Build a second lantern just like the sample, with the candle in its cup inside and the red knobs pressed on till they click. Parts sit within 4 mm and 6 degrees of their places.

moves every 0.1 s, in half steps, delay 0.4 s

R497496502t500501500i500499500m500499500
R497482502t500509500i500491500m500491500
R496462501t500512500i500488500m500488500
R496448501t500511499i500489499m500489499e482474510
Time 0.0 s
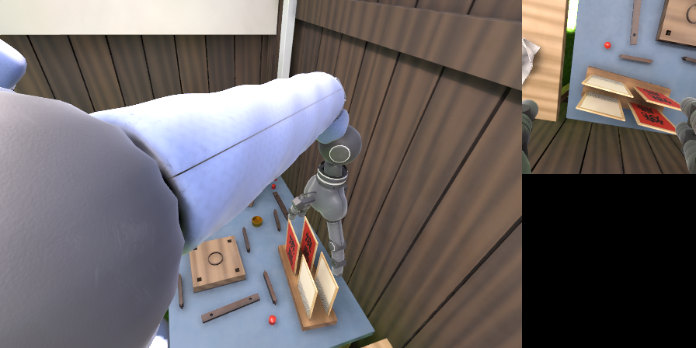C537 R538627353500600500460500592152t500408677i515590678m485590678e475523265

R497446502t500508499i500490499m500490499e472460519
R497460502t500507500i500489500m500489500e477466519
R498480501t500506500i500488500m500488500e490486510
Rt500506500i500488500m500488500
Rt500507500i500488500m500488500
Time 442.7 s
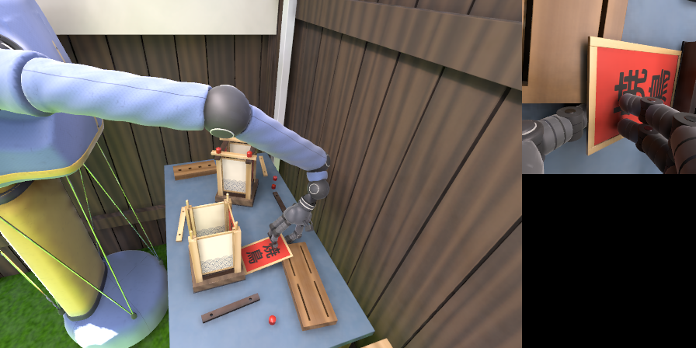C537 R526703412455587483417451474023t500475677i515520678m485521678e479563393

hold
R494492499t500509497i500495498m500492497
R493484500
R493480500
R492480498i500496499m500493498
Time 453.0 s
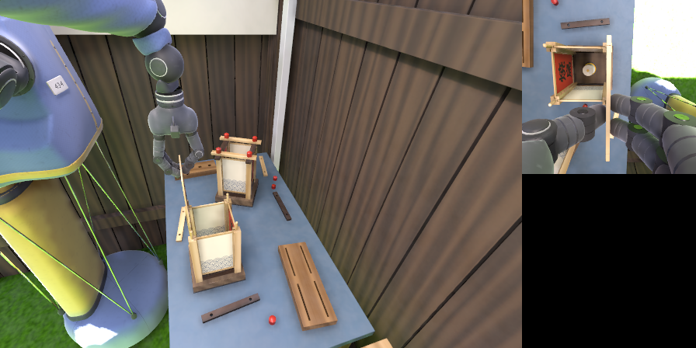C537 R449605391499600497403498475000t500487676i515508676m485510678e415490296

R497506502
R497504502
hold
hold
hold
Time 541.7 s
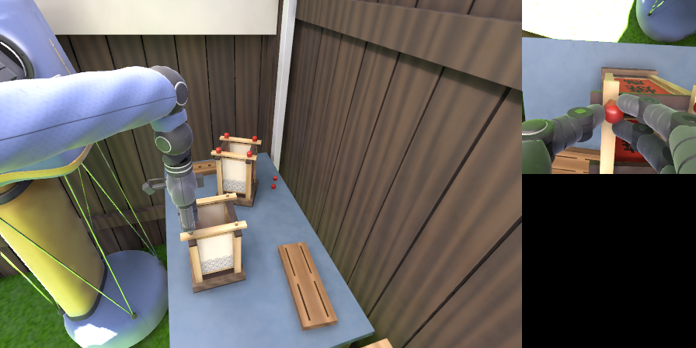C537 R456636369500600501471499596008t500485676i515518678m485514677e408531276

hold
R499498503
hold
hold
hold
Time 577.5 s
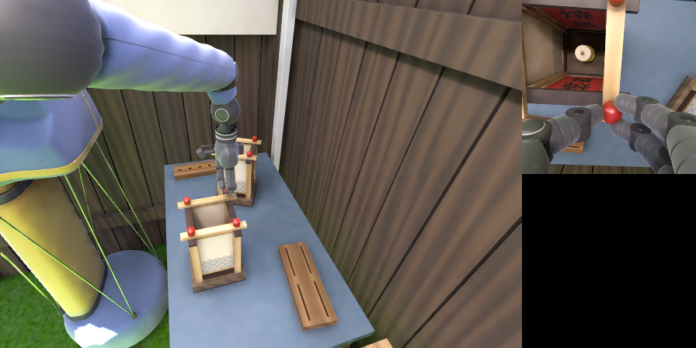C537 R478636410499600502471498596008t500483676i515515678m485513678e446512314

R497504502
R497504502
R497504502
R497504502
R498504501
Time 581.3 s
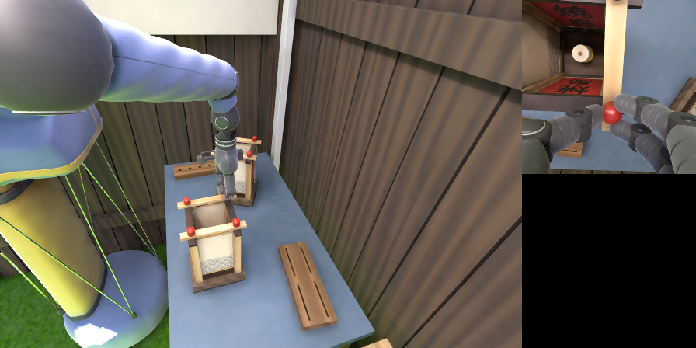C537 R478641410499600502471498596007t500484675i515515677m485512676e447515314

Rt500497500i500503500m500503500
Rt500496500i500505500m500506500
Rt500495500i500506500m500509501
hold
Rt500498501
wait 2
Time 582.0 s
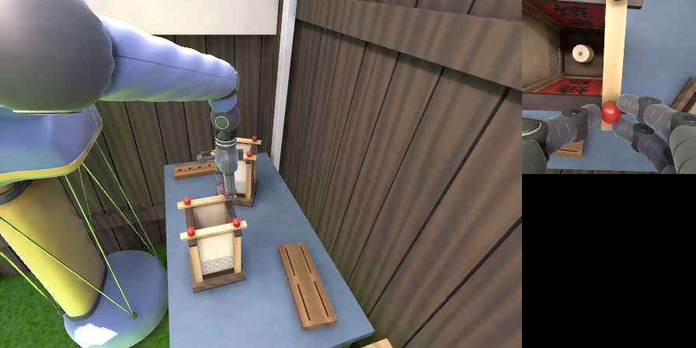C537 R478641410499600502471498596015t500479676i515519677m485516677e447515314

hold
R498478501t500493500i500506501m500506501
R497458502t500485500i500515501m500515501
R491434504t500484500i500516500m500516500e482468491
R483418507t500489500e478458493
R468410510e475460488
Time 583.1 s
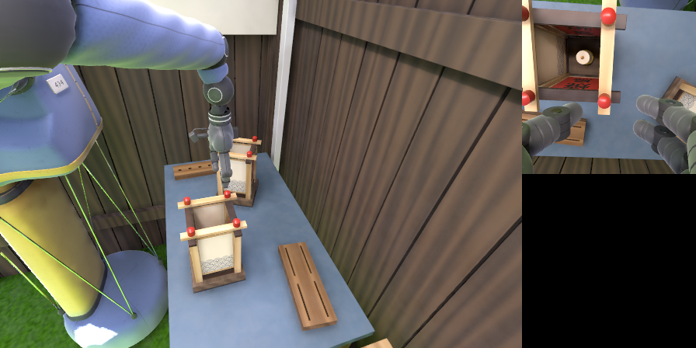C537 R473621412500600502471498596058t500459677i515540678m485540678e442506312

R480494506e490478502
hold
hold
hold
hold
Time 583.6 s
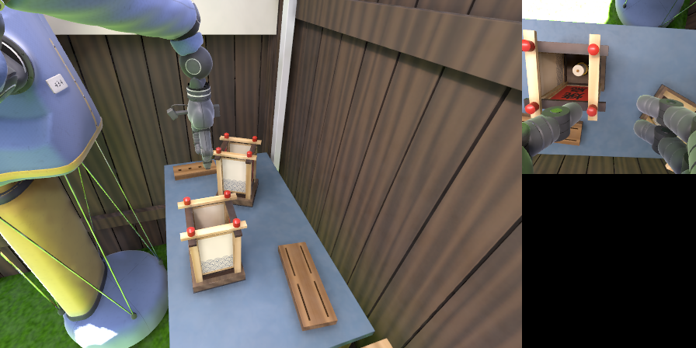C537 R461609414500600502471498596059t500458677i515540678m485540678e436495312

hold
hold
hold
hold
hold
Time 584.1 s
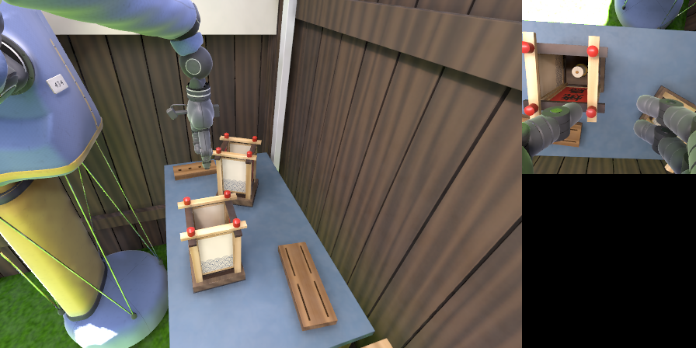C537 R461609414499600502471498596059t500458677i515540678m485540678e436493313

hold
hold
hold
hold
hold
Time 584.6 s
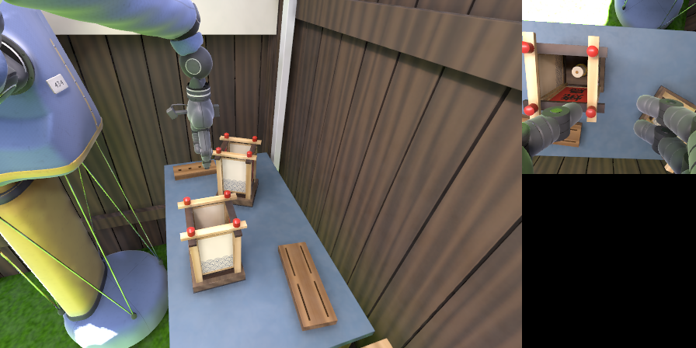C537 R461609414499600502471498596059t500458677i515540678m485540678e436493313

done
